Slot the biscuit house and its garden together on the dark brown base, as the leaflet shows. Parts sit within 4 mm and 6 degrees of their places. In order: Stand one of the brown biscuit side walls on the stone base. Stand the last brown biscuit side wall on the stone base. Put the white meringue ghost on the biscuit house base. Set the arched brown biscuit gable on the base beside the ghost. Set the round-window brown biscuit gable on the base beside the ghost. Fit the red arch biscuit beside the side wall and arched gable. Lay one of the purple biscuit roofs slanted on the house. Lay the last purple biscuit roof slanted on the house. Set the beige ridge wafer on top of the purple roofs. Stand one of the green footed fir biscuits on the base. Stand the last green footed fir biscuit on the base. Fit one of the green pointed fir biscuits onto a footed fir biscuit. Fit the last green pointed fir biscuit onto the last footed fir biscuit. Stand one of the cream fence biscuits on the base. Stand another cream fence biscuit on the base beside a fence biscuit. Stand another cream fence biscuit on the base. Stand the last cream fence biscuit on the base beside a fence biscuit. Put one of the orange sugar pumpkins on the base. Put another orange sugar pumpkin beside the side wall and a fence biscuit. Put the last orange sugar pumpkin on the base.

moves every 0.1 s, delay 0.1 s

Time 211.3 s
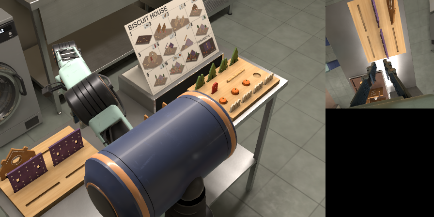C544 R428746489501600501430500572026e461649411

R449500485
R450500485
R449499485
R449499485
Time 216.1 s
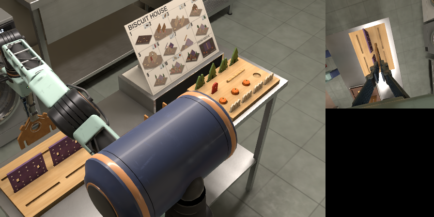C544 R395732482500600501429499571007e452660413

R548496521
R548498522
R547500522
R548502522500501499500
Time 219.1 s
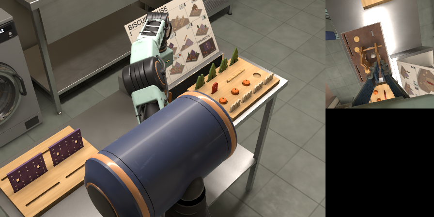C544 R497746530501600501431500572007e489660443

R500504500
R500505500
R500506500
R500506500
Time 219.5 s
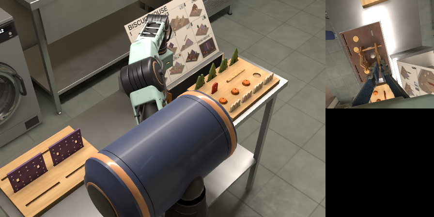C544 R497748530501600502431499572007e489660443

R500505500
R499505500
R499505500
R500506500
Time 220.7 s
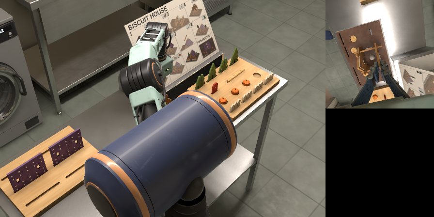C544 R497755530501600502431499572007e488662444

R500506500
R500506500
R500505500
R500505500
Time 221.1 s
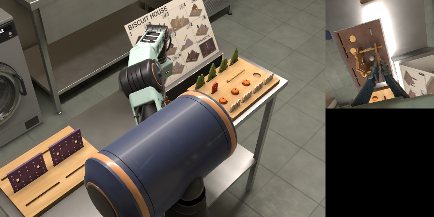C544 R497758530501600501431500572007e488663444

R500505500
R500505500
R500505500
R501505500
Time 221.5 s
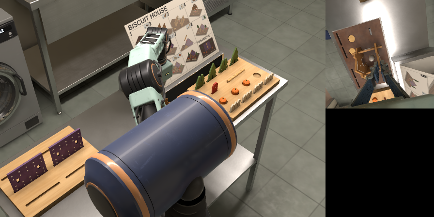C544 R497760530501600501431500572007e488664445

R501504500
R500503500
hold
hold
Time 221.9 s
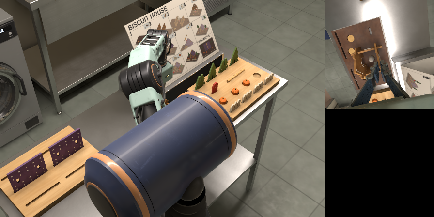C544 R497762530501600501431500572007e488665445

hold
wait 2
R500500500500500500510
hold
hold
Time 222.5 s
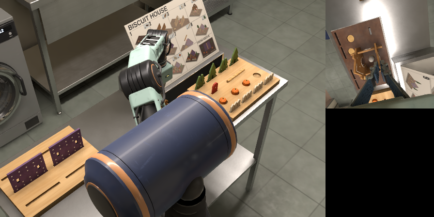C544 R497762530501600501431500572007e488665445

hold
hold
hold
hold
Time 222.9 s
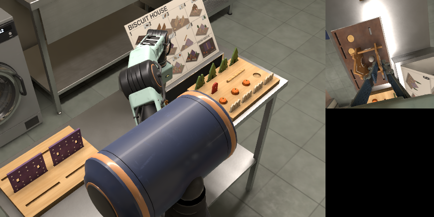C544 R497762530501600501431500572017e488665445

hold
R500494500
R500486500
R500477500
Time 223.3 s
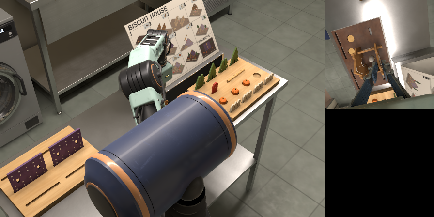C544 R497761530501600501431500572017e488664445

R500472499
R500475500
R500482500
R501492500
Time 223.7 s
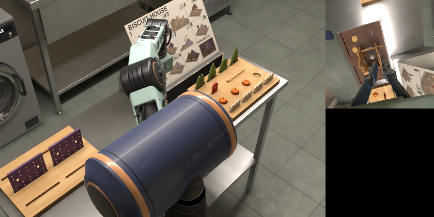C544 R497750530501600502431499572017e489661443

hold
R500500500
hold
hold
B500498500
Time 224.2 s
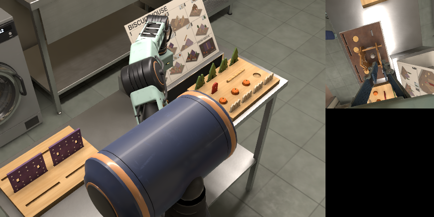C544 R497748530501600501431499572017e489660443

B500496500
B500493500
B500489500
B500486500
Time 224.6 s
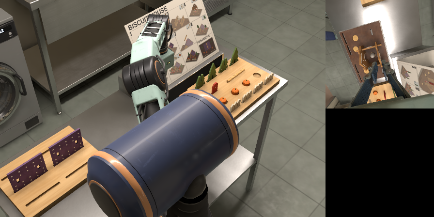C544 R498748531501600502431500572017e490660444

B500484500
B500481500
B501478500
B501476500
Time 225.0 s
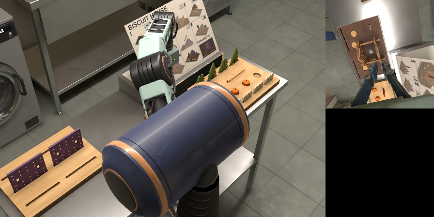C544 R503748536501600502431499572017e495660449

B500474500
B500472500
B500470500
B501468500
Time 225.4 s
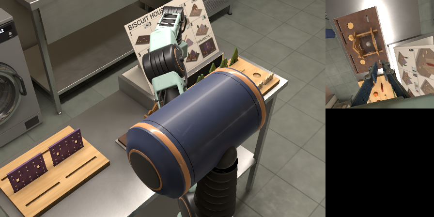C544 R511748544501600502431499572017e503660457

B501465499
B500464499
B500463500
B500463500
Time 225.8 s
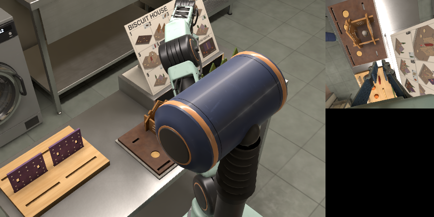C544 R521748555501600501431500572017e513660468

B501462500
B501461500
B501460500
B500461500
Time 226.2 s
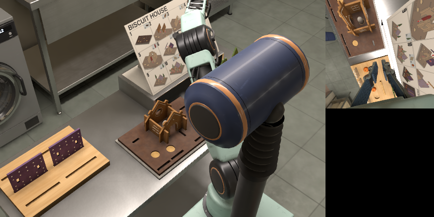C544 R533748567501600502431499572017e525660480

B500461500
B500462500
B501462500
B501463500
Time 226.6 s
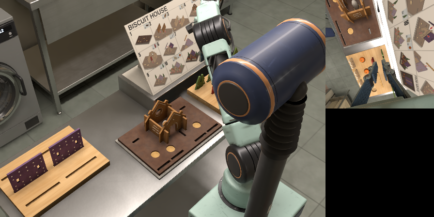C544 R545748580501600501431499572017e537660492

B500464499
B500466499
B500467500
B501469500
